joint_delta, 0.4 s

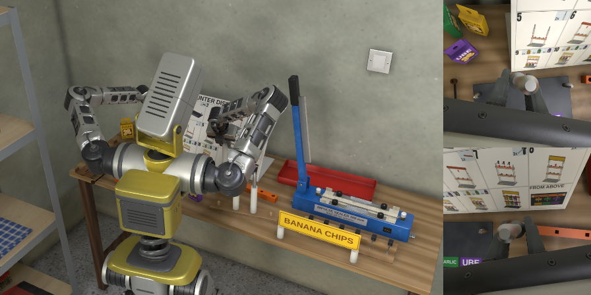R joints 125 17 -132 105 -97 50 90, 512 -77 185, 50 -1 -87, -2 -100 0, 23. L joints 110 42 -121 85 -79 45 11, 597 208 183, 43 -24 -87, -48 -88 0, 23. Torso joints 370. Base. Camera -1172 -539 1294, 81 23 -54, 27 -96 0

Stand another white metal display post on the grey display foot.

R500500500501500500500477 L472538527424545526385477 B500500500
